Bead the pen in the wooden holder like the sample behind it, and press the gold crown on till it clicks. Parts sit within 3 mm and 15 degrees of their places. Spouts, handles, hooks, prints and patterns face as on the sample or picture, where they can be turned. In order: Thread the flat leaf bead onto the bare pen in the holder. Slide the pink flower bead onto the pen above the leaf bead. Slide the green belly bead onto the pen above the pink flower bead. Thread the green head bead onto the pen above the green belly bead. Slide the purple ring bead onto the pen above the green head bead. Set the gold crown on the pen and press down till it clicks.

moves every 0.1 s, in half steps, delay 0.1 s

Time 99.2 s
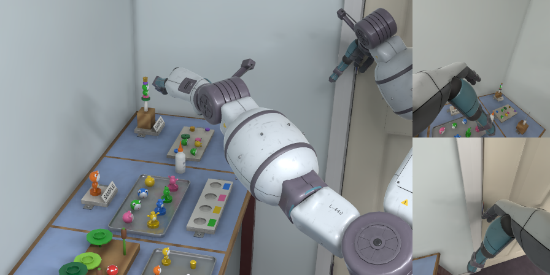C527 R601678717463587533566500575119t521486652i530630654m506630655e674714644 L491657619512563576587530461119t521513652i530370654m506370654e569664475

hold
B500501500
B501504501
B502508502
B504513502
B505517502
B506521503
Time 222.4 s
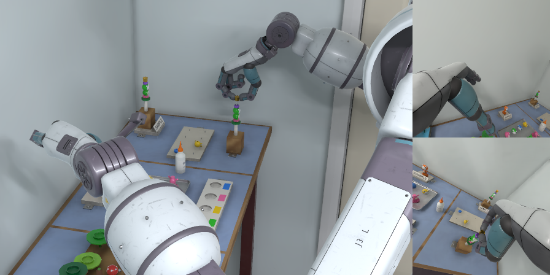C527 R523700710500600500408500538001t524542633i527571635m509555579e649680668 L438657548505563577590530469119t521513652i530370654m506370654e528663411

R500504500
R500504500
R500504500
R500504500
hold
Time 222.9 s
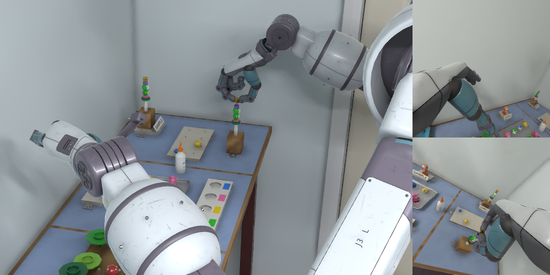C527 R523701710500600500407500538001t524542633i527571635m509555579e650681668 L438657548505563577590530469119t521513652i530370654m506370654e528663411

R500502500
R500502500
R500504500
R500504500
R500504500
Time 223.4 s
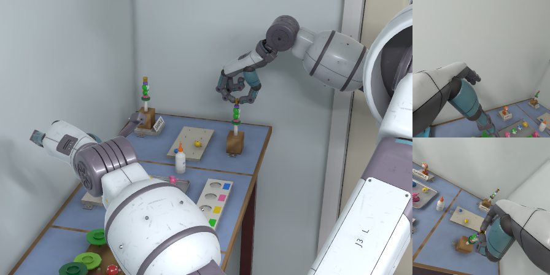C527 R523702710500600500408500538001t524542633i527571635m509555579e650681668 L438657548505563577590530469119t521513652i530370654m506370654e528663411

R500504500
R500506500
R500506500
R500500500
R500496500
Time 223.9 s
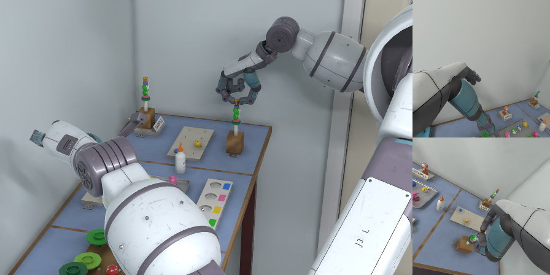C527 R523703710500600500408500538001t524542632i527571635m509555579e650681667 L438657548505563577590530469119t521513652i530370654m506370654e528663411

hold
hold
hold
hold
R500498500t502507498i501493497m500501500
R500496500t501503499i501497499
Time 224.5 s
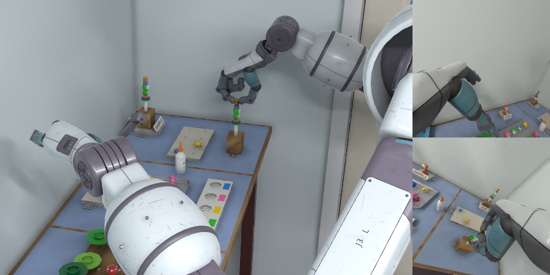C527 R523702710500600500408500538001t524542632i527571635m509555579e650681668 L438657548505563577590530469119t521513652i530370654m506370654e528663411

Rt500500499i500500499m500499500
Rt500500499i500501500m500499500
Rt500499500
Rt500499500i500501500
Rt500498500i500502500
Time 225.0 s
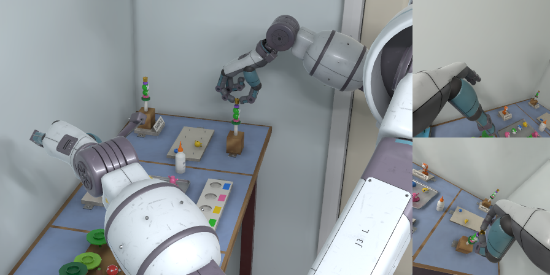C527 R523702710500600500408500538004t524540633i527573635m509554579e650681668 L438657548505563577590530469119t521513652i530370654m506370654e528663411

Rt500494500i499507500m500500503
Ri499507499m500500507
Rt500497501i499505500m500500507
Rt500501500m500500508
Rt500502500m500500507
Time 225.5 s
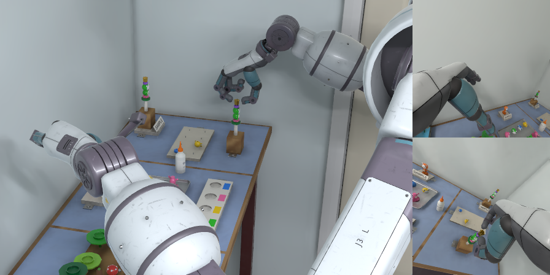C527 R523702710500600500408500538013t524534633i526580635m509554586e650681668 L438657548505563577590530469119t521513652i530370654m506370654e528663411

hold
R500496500500492500500m500500503
R500492500502484500500
R500486502502480500500
R500480502500478500500
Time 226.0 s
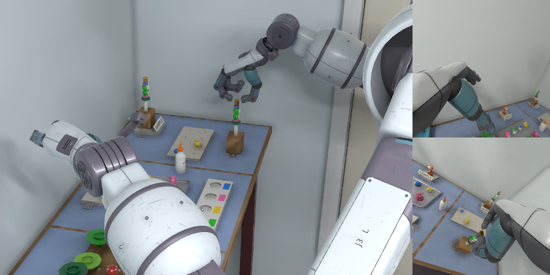C527 R523700710500600501405500531011t524536633i526581635m509554592e650680669 L438657548505563577590530469119t521513652i530370654m506370654e528663411

R499478504500478500500
R501484506500480500500
R501494506498486500500
hold
hold
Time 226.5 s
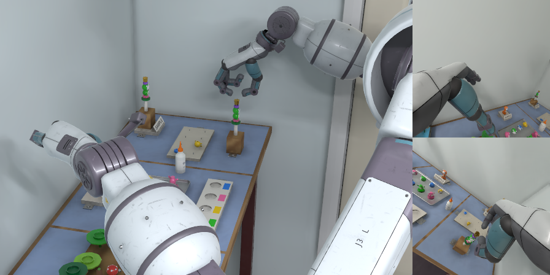C527 R523696712500600500401500515011t524536633i526581635m509554592e650675674 L438657548505563577590530469119t521513652i530370654m506370654e528663411

R500500498500500500500
hold
R500500500
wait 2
Ri500499500
Rt500503500i500496500
R498500498t500504500i500495500
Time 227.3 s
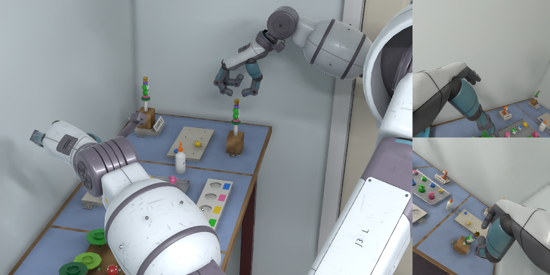C527 R523697711500600500401500515011t524536633i526580635m509554592e650674674 L438657548505563577590530469119t521513652i530370654m506370654e528663411

R497500495i501495500
R497500495i501495500
R496502497t500502500i501495500
R496502497t500502500i500495500
R498502498t500503500i500495500
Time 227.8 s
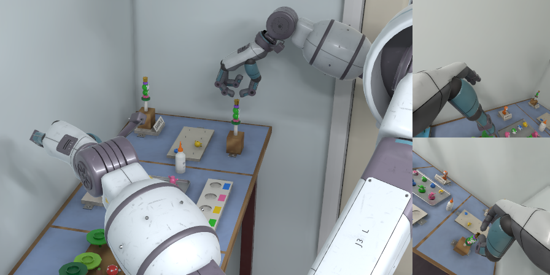C527 R522697711500600500401500515002t524541633i527572635m509554592e650675674 L438657548505563577590530469119t521513652i530370654m506370654e528663411

R498502498t500504500i500495500
R500506500t500504500i501495500
R500508500t500504500
R500510500t500504500
R500512500t500504500
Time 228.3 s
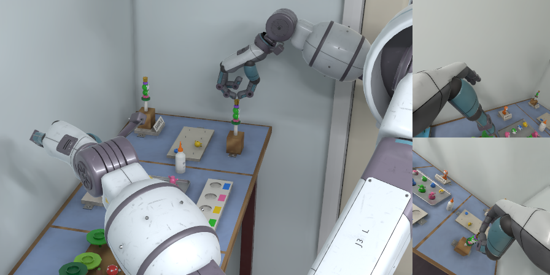C527 R522698710500600500401500515000t524546633i528565636m509554592e650675673 L438657548505563577590530469119t521513652i530370654m506370654e528663411

R500512500t500504500
R500512500t500500499i500499499
R502514500t501507496i501492496m500500499
R502518502t503515491i503485491m500500496
R500520502t504521488i504481488
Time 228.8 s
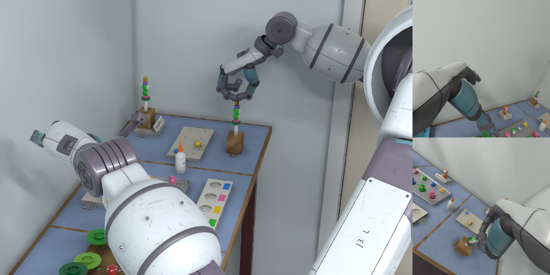C527 R522700710500600500401500515000t524549632i528563634m509554592e650676673 L438657548505563577590530469119t521513652i530370654m506370654e528663411

R500524502m500500496
R502528500m500500496
R502532500m500500496
R502536502m500500496
R502540502m500500496
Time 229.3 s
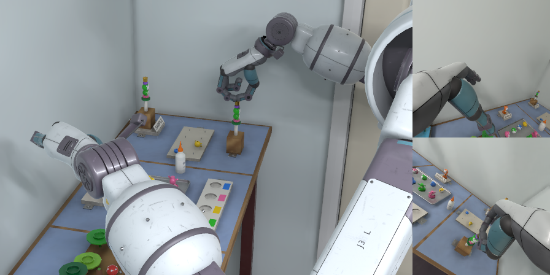C527 R521701710499600500401499515000t524549631i528563633m509554585e650676672 L438657547505563577590530469119t521513652i530370654m506370654e528663411

R500544502m500500496
R500548502m500500496
R497504506500500500500m500501497 L497502508
R499504506
Rm500501499
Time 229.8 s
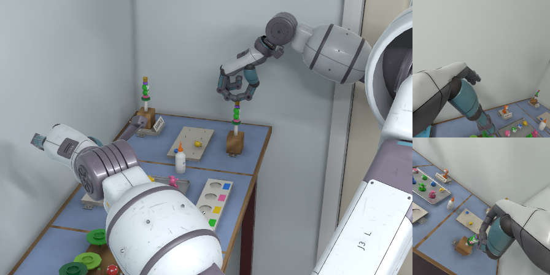C527 R521700710500600500401500515000t524549632i528563633m509555579e650676673 L438659547506564577591529469119t521514652i530370654m506370654e528664411

hold
R502508498500500500500
hold
hold
R498492502t503516491i503487491m500500501
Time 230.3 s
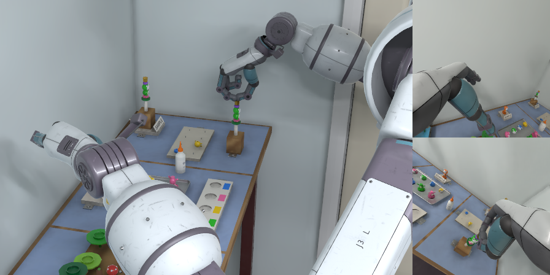C527 R521700711499600500401499515000t524549632i528563634m509555579e650676673 L438657548505563577590530469119t521514652i530370654m506370654e528664411

R498476502500500500500t501499498i499504499m500499507
R510460504501500504500t501483502i497523502
R530452503502500511500t500477503i496528502m500498508
R558454506501500516500t500480503m500500509e557516467
R585462511502500525500t500488502e579532441
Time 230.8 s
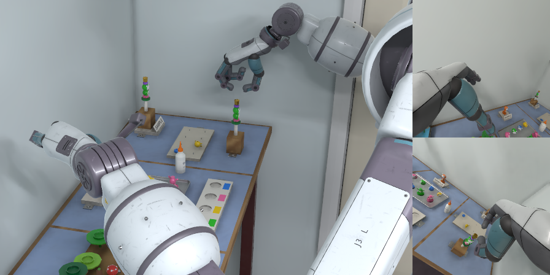C527 R524691712494600502401494515017t524532634i525586635m509554587e653674674 L438657548505563577590530469119t521514652i530370654m506370654e528664411

R593476512503500527500t500496499e589532432
R585488513502500521500e577524440
R563494511502500514500
R537500509501500508500
R520504503
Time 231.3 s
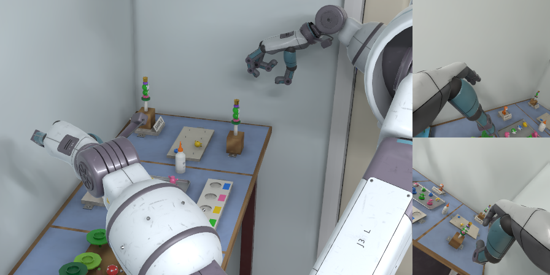C527 R544685715474597504405474514027t524526633i524591635m509554593e672681659 L438657548505563577590530469119t521514652i530370654m506370654e528664411

R506502501500500500500
R502502500
hold
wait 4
R500504500
R498506500
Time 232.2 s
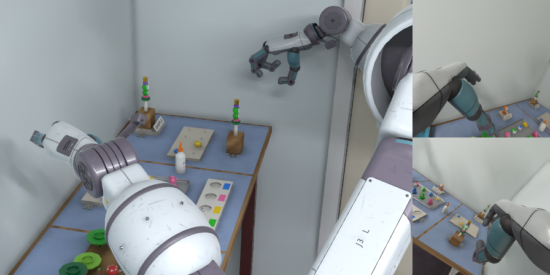C527 R546686715474596504405473514027t524526633i524591635m509554593e674681657 L438657548505563577590530469119t521514652i530370654m506370654e528664411

hold
hold
hold
hold
hold
